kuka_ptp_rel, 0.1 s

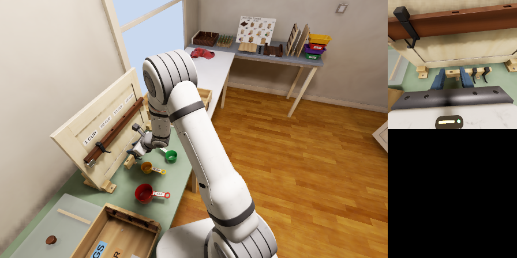R joints -20 42 120 128 39 19, 570 299 171, 41 67 -62, 85 -52 -1, 36. Torso joints 606. Base. Camera 2 131 838, 67 -17 -72, -24 -97 0

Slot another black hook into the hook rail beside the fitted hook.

PTP_REL {A1 0.59, A2 2.99, A3 -2.50, A4 -0.22, A5 0.43, A6 -0.45}
